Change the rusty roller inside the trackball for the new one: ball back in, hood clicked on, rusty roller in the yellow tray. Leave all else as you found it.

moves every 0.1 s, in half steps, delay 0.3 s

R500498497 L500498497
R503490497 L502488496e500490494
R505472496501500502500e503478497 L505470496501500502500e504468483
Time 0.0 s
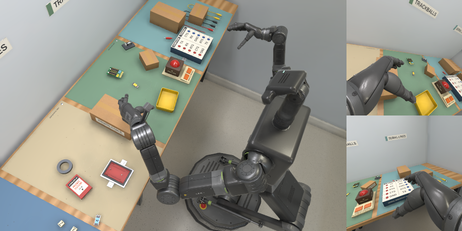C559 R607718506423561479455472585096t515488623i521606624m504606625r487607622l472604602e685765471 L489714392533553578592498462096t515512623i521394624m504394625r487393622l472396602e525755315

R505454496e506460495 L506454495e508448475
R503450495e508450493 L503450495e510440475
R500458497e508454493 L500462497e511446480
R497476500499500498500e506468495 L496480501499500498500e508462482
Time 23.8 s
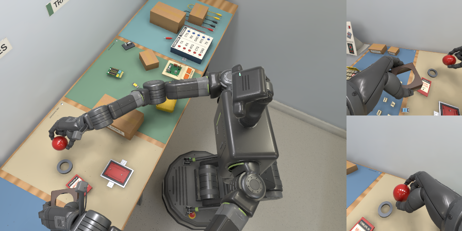C559 R417732348467587464410483541034t516514624i515580625m506545563r490543556l478542551e506723410 L439710291491587549598500519072t515495624i521408626m504408625r488407622l472409609e535696242

R503500503
R503496503
hold
R503496497e497490500
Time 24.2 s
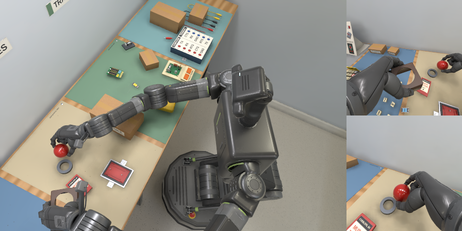C559 R416740347467587464410483541034t516514624i515580625m506545563r490543556l478542551e507727410 L439710291491587549598500519072t516495624i521408626m504408625r487407622l473409609e535696242

R506498474e494476487
R508500454e493466474
R509512450500498500500e497472469
R507524462e500482476
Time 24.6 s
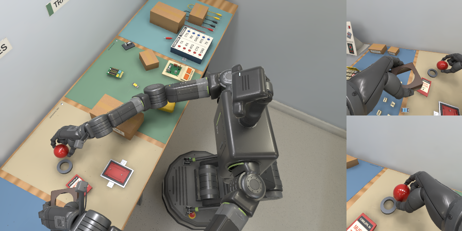C559 R416740345467587464410483541034t516514624i515580625m506545563r490543556l478542551e507725410 L439710291491587549598499519072t516495624i521408626m504408625r487407622l473409609e535697242

R506536482e501494489
R503540497498500501500e500500500
R503534503e498502504
R503520503e498498501
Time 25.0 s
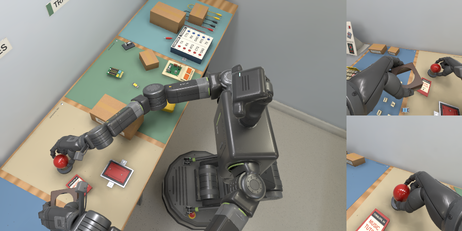C559 R418745337467587464410483540034t516514624i515580625m506545563r490543556l478542551e506721405 L439710291491587549598500519072t516495624i521408626m504408625r487407622l473409609e535696242

hold
hold
hold
hold
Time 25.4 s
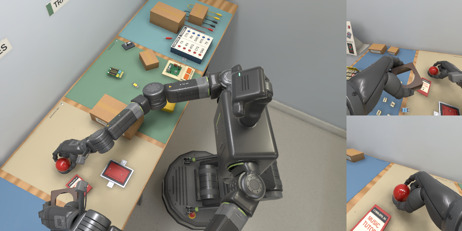C559 R417751337466587463410482540034t516514624i515580625m506545563r490543556l478542551e506721407 L439710291491587549598499519072t516495624i521408626m504408625r487407622l473409609e535697242

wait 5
R503496503t500516498i501484498
Rt500505500i500495500
Rt500499500i500501500
Ri500501500
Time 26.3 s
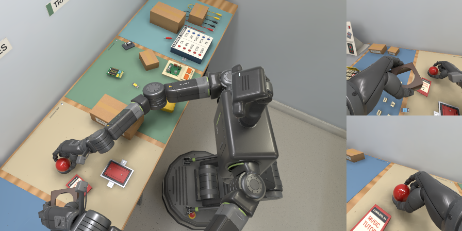C559 R417751337467587463410482540034t516514624i515580625m506545563r490543556l478542551e506721407 L439710291491587549598500519072t516495624i521408625m504408625r487407622l473409609e535697242

Rt501499500i501502500
Rt501498500i501502500
Rt500493500i500506500m500499502r500499502l500499501
Rt500492500i500507500m500499506r500500504l500499503
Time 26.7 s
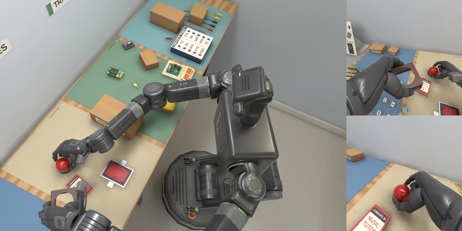C559 R417751337467587463410482540037t516512624i515583625m506545563r490543556l478542551e506721407 L439710291491587549598500519072t516495624i521408626m504408625r487407622l473409609e535697242

Rt499494500i499505500m500498507r500499503l501498506
Rm500499507r500498506l501499504
R503492503m500500506r500498505
R504470502m500501504r500499505l500500502e494472500
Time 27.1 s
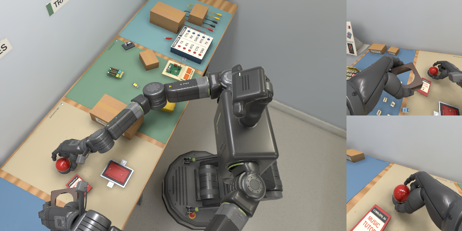C559 R417750337467587463410482540047t516505625i515589626m506543568r490542559l478541554e506721407 L439710291491587549598500519072t516495624i521408626m504408625r487407622l473409609e535697242

R504444505r500500502e490446506
R509426511501498502500r500500502e489438518
R515424521504496502500t500502500i500497500m500500501l501499503e492450528
R531430536508490503500t500508500i500492500
